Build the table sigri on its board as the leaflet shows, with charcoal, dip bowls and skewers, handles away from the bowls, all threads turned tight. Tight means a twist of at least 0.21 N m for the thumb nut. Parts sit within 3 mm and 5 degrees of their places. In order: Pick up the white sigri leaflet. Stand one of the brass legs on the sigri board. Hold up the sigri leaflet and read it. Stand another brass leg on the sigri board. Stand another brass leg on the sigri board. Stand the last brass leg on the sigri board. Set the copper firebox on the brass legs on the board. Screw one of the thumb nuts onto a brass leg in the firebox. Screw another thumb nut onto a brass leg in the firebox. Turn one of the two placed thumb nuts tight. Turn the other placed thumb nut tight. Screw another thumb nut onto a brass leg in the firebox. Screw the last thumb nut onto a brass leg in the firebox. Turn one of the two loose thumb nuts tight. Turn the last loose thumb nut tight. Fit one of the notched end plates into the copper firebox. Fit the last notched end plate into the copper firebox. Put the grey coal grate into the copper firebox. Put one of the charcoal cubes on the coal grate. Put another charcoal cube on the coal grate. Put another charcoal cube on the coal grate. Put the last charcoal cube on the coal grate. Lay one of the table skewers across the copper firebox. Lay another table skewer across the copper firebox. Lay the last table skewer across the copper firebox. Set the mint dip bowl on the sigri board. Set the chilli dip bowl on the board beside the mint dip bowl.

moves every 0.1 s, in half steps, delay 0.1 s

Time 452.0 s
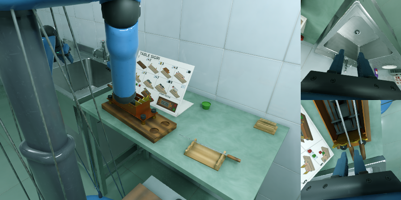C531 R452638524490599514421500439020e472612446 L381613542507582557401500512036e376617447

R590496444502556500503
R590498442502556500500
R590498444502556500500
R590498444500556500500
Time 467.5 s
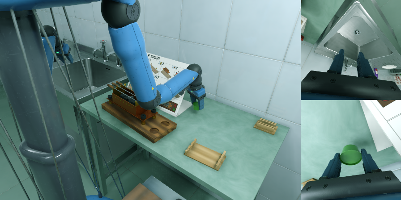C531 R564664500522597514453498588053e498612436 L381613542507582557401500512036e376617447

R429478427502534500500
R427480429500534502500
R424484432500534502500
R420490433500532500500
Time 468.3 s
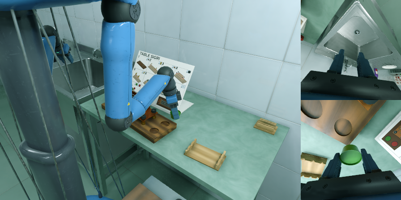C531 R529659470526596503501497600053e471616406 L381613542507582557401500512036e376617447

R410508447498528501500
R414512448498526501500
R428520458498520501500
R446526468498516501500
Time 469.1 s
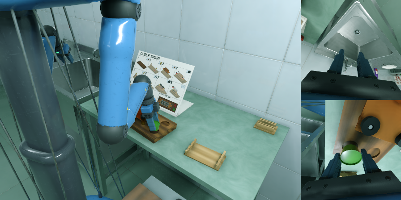C531 R505664456525597494526500597053e469610382 L381613542507582557401500512036e376617447

R500500500
hold
R500502500
R500510500
R500520498499500498500
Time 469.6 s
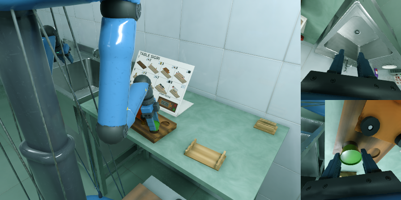C531 R505664456525597493526500597053e469610383 L381613542507582557401500512036e376617447

R500524500
R500522500500500500510
hold
R498502500
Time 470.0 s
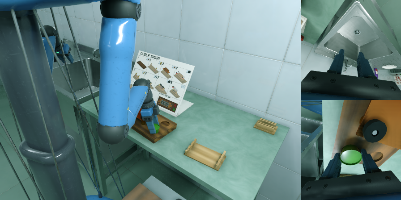C531 R505669456526596493526500597053e469610383 L381613542507582557401500512036e376617447

hold
hold
hold
R500478500
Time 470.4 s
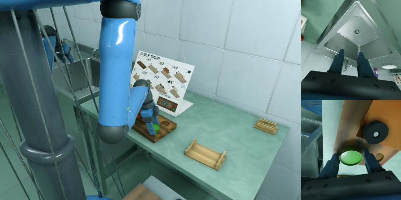C531 R504669456526596493526500597063e469610383 L381613542507582557401500512036e376617447

R500458500
R502462500
R502476500
R500488500
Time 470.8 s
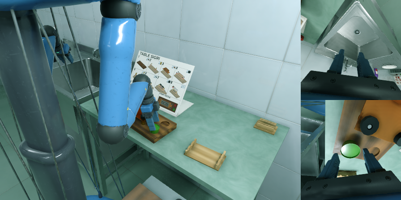C531 R505662456526596493526500597063e469610383 L381613542507582557401500512036e376617447

hold
hold
hold
B501501494
B503502484
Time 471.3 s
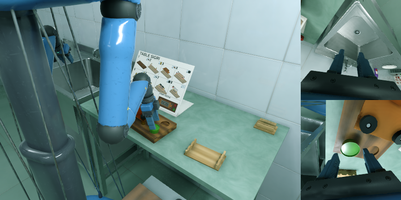C531 R505662456526596493526500597063e469610383 L381613542507582557401500513036e376617447

B506502473
B508503463
B510504454
B512505445
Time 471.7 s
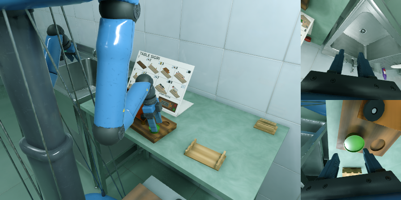C531 R508662450525596491535500594063e466610382 L393613548513582556402500522036e379617453

B514506437
B515506431
B515506427
R502500500 B516506425
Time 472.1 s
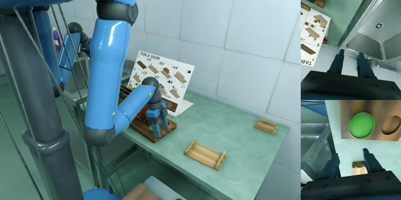C531 R513662439522596486553500585063e459610380 L421613558524582552409500541036e387617467

B517506424
B517506424
B515506427
B514506431
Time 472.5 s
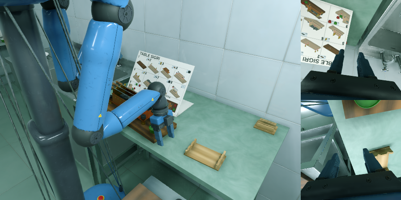C531 R517662425518596481572500570063e450610380 L454613562535582545421500561036e400617481

B514506437
B512505444
B510504452
B508503462
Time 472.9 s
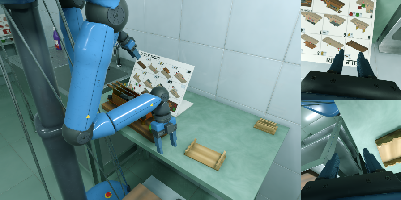C531 R517662413514596478583500555063e442610381 L481613559543582538434500575036e414617491

B506503473
B503502483
hold
hold
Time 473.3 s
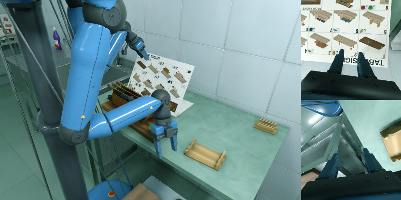C531 R516662408513596477587500549063e439610383 L492613557546582535440500580036e420617494

hold
hold
hold
R502498500
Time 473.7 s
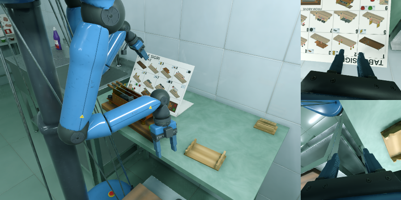C531 R516662408513596477587500549063e439610382 L491613556546582535440500580036e420617494

R500486500
R500474500
R500470500
R500472500
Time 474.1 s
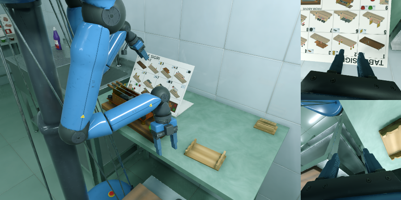C531 R516658408513596477587500549063e439610383 L491613557546582535440500580036e420617494

R500484500
hold
hold
B499500499
B494500489
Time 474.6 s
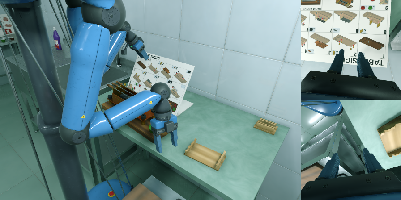C531 R516655408513596477587500549063e440611383 L491613557546582535440500580036e420617494

B486499473
B477499457
B471499446
B468499441
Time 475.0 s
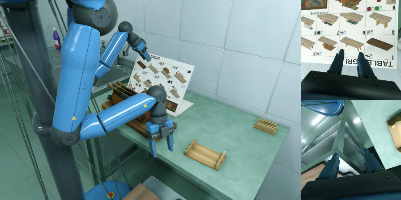C531 R509655399511596475591501542063e430611380 L496614549548582531446500584036e419617492

B470498444
B475499454
B483500469
R507500506 B493500486
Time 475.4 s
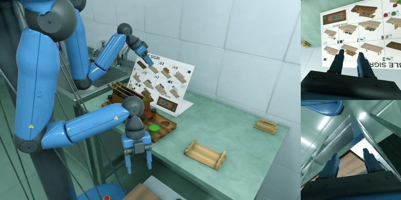C531 R487655380507596475596500526063e408610374 L499613529553582523461500592036e416617487

hold
hold
hold
hold
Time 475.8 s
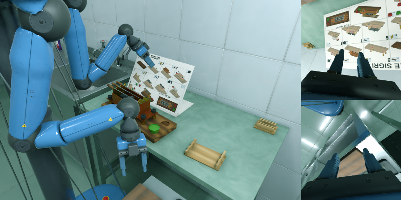C531 R485655379506596474597500524063e405610374 L501613528553582521463500593036e416617487

hold
hold
hold
hold
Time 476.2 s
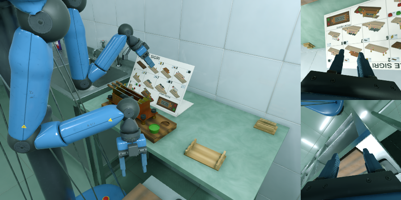C531 R485655378506596474597500524063e405610374 L500613528553582521463500593036e416617486

hold
L507490531502496492512
L511478564506494483527
L514474588509494480500
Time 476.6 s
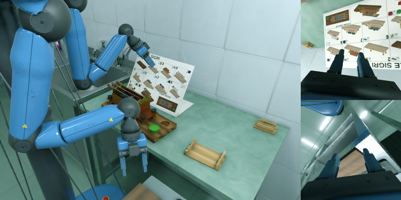C531 R485655378506596474597500524063e405610374 L502612531555580522462501592036e416617487

L515474600510494478534
L514478604507500481500
L510484603505508487516
L506492602504516491500
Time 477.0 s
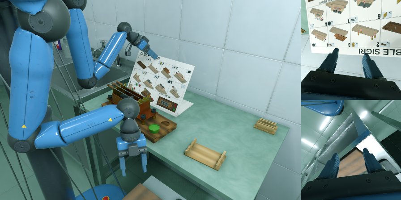C531 R485655378506596474597500524063e405610374 L504607551566570528460502592070e422617491

L502496601503522495500
L498498600502524499500
L494500599502526500500
L494502599502528500500
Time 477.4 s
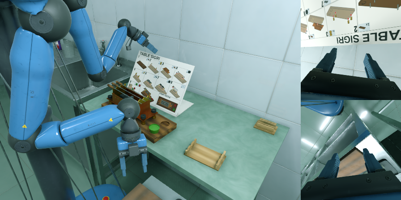C531 R485655378506596474597500524063e405610374 L505606574573566518475501597072e431614508

L497504598501528502500
L495514596501526502500
L494528591501522502500
L492554574501516504500
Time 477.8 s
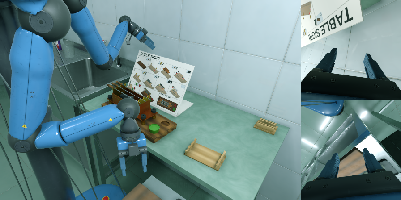C531 R485655378506596474597500524063e405610374 L504608597575566502497500600072e435606529

L493578554501508506500
L493596529502500509500
L493604511502494511500
L493608502502492511500
